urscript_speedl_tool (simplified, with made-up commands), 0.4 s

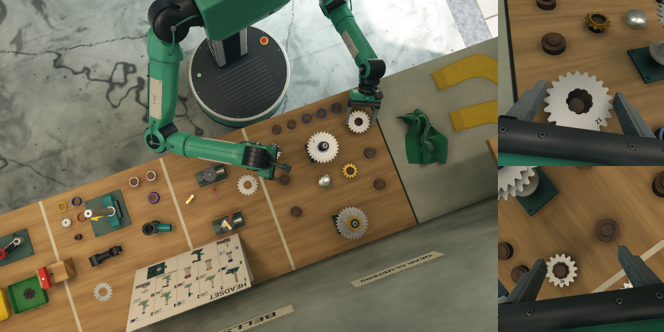R 103 1353 124, 41 91 -2, -16 5 -99, 94. L 431 1410 297, -6 61 -79, -100 -1 7, 89. Base. Camera 1457, 0 100 9, 100 0 0

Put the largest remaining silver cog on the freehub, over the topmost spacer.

right: speedl(in_tool([-0.174, 0.152, 0.005, -0.12, -0.65, 0.24]), a=5)
right: rq_move(36)
left: speedl(in_tool([0.180, 0.104, -0.035, -0.31, -0.01, 0.25]), a=5)
left: rq_move(72)
set_base([0.000, 0.000, 0.000])
